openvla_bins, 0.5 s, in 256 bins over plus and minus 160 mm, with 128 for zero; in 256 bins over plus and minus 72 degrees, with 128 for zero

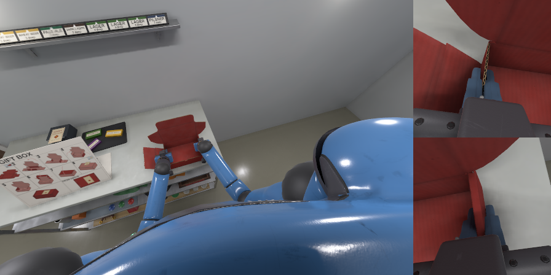R -44 45 926, -17 -3 98, 95 -25 16, 13. L -267 95 890, -22 -30 93, 96 -23 15, 7. Base. Head -17 58. Camera 846, 0 -53 -85

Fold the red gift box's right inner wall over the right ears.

129 129 131 133 141 120 1 128 128 128 128 128 128 0 128 128 128 128 128
